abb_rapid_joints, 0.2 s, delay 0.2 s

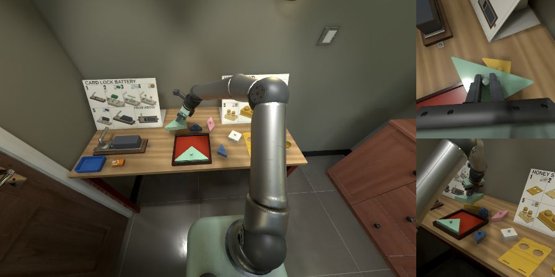R joints 11 44 42 87 2 36 -58, 636 281 119, 17 56 -81, 96 -29 0, 14. Torso joints 443. Camera 11 145 651, 66 -4 -75, -6 -100 0
MoveAbsJ [11.5,44.5,42.3,86.7,1.6,36.1,-58.4], vmax, fine, tool0;
g_MoveTo 14.0;
Set_torso [442.7];

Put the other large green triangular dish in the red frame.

MoveAbsJ [21.2,45.0,54.9,95.9,-0.6,48.1,-80.5], vmax, fine, tool0;
g_MoveTo 0.0;
